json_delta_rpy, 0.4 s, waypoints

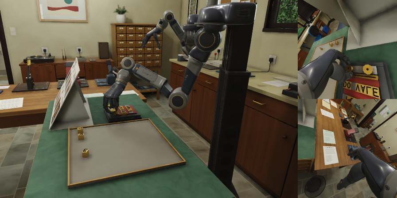R 340 -401 312, 0 0 -100, 97 -26 0, 96, tips 15 -12 123, 21 106 124, 4 106 125, -13 107 122, -28 104 102. L 512 165 50, -4 -5 -100, -62 -78 6, 25, tips 15 -26 125, 24 -66 126, 7 -67 125, -10 -40 66, -21 -39 59. Base. Camera 297 1156 446, 3 -95 -32, -100 -4 2

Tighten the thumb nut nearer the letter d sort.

{"right": {"position": {"x": 0.0, "y": 0.2, "z": 0.1}, "thumb": {"thumb_x": -0.1, "thumb_y": 0.1, "thumb_z": 0.0}}, "left": {"position": {"x": -0.4, "y": 0.1, "z": -0.4}, "grip": 0.07, "thumb": {"thumb_x": 0.6, "thumb_y": -9.6, "thumb_z": -2.2}, "index": {"index_x": -0.8, "index_y": 6.4, "index_z": -1.2}, "middle": {"middle_x": -0.5, "middle_y": 4.7, "middle_z": -1.1}, "ring": {"ring_x": -0.1, "ring_y": -0.1, "ring_z": -0.3}, "little": {"little_x": 0.1, "little_y": -0.5, "little_z": -1.0}}, "base": {"forward": -0.1, "left": 0.1, "turn_left": 0.0}}
